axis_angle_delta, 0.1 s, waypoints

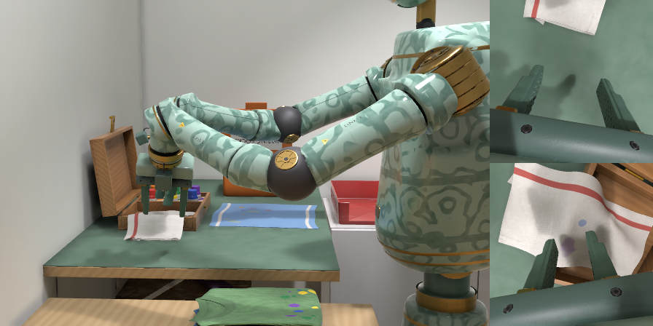R 632 -101 81, 26 -7 -96, 58 -79 22, 34. L 598 70 92, 12 -40 -91, -99 -10 -9, 64. Base. Camera 327 1415 399, 8 -99 -15, -100 -8 0

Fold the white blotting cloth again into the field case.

right position: 2.1 6.7 0.0; rotation: 0.38 -0.21 -0.90 31.0; gripper: 3.8
left position: 0.2 5.2 0.6; rotation: -0.53 0.71 0.47 5.4; gripper: 7.7
base: 0.0 0.0 0.0
